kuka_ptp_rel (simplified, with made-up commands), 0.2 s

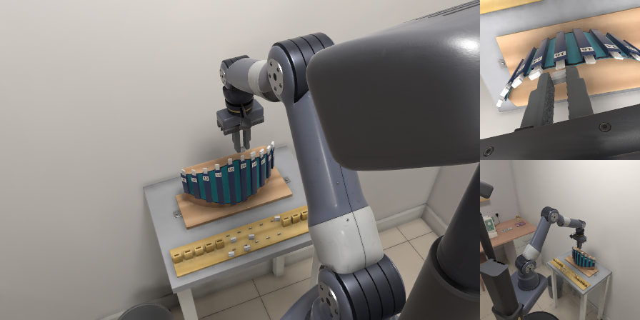R joints 23 43 71 0 66 -4, 539 -206 244, 0 0 -100, 33 95 0, 16. Torso joints 583. Base. Camera -66 370 976, 53 -50 -68, -71 -70 -4

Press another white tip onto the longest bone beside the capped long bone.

PTP_REL {A1 0.00, A2 0.28, A3 0.21, A4 0.00, A5 -0.49, A6 0.00}
GRIP(0.0)
